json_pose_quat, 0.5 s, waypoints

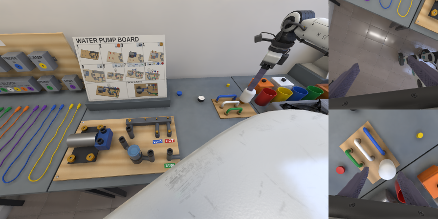R 284 -690 145, 0 1 -100, 24 -97 -1, 76. L 330 430 270, 0 0 -100, 0 -100 0, 128. Base. Head -34 49. Camera 134 -44 510, 54 -37 -76, -56 -83 0
{"right": {"position": [0.284, -0.690, 0.145], "rotation": [0.005, -0.993, -0.121, 0.002], "gripper": 0.076}, "left": {"position": [0.330, 0.430, 0.270], "rotation": [0.001, 1.000, 0.000, 0.001], "gripper": 0.128}, "base": [0.000, 0.000, 0.000], "head": [-0.595, 0.856]}

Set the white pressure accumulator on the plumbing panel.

{"right": {"position": [0.282, -0.705, 0.144], "rotation": [-0.002, -0.992, -0.130, 0.001]}}
